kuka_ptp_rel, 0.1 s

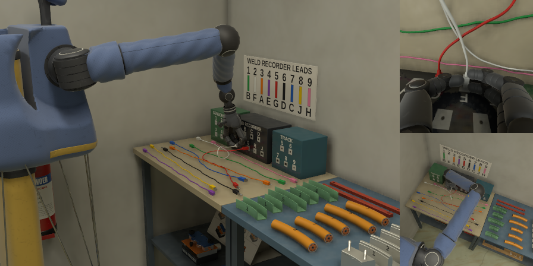R joints 100 16 -123 83 -58 1 69, 910 -62 41, 20 -4 -98, 2 100 -3, 5, tips 0 -16 158, 15 11 159, -15 13 160. Torso joints 764. Base. Camera -502 -1916 739, 52 81 -26, 84 -55 -2

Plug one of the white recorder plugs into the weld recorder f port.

PTP_REL {A1 -0.03, A2 -0.01, A3 0.00, A4 -0.14, A5 0.00, A6 0.06, A7 -0.11}
GRIP(0.0)
